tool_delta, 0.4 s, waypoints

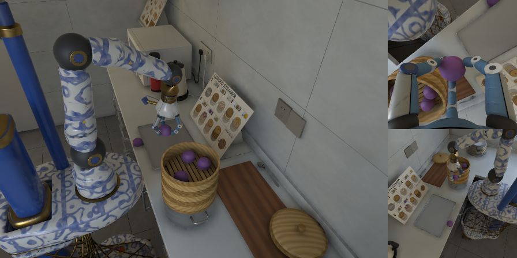R -97 682 858, -13 99 4, 67 6 74, 47, tips 0 -31 146, 27 16 146, -27 15 146. Base. Camera 968, 2 62 79, 100 -3 0

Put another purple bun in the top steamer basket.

R395444465504506502485t500503499i495498498m505497498 B500500500
